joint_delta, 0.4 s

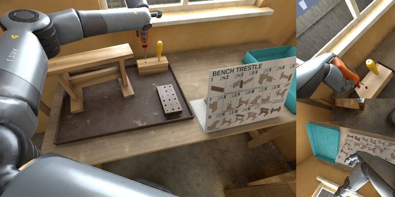R joints 89 115 -91 126 68 -35 -134, 616 -426 1239, 100 3 0, 0 0 -100, 90, tips 17 -7 124, 28 99 125, 6 100 124, -17 101 121. L joints 83 53 -84 74 63 -58 66, 776 242 1079, 4 0 -100, -96 -28 -3, 35, tips 23 -21 123, 26 -73 124, 6 -71 125, -14 -67 121. Torso joints 714. Base. Camera 122 21 1460, 57 17 -80, 29 -96 0

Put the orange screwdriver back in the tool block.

R500501500500500501500501t500500500i500500500m500500500r500500500 L503492497501494476527485t504457482i498525492m500516494r500500500
